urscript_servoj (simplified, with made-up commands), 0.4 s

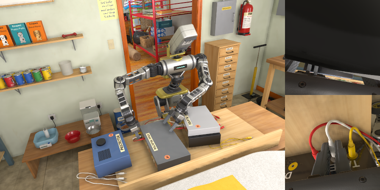R joints 87 76 -106 75 -71 72 86, 412 -487 51, 1 23 -97, -100 4 0, 10. L joints 68 -20 -74 46 -98 55 -35, 454 -283 99, 0 -67 -74, 100 -1 0, 88. Torso joints 399. Base. Camera 1412 -695 897, -85 23 -47, 31 94 -10
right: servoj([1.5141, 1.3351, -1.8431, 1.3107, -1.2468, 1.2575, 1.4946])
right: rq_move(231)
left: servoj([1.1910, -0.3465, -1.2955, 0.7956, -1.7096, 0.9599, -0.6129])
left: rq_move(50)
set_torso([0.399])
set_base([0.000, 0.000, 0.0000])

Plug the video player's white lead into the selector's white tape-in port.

right: servoj([1.5139, 1.3330, -1.8383, 1.3744, -1.2630, 1.2445, 1.5599])
right: rq_move(255)
left: servoj([1.1787, -0.3701, -1.3109, 0.7593, -1.7190, 0.9526, -0.6210])
left: rq_move(51)
set_base([0.000, 0.000, -0.0003])
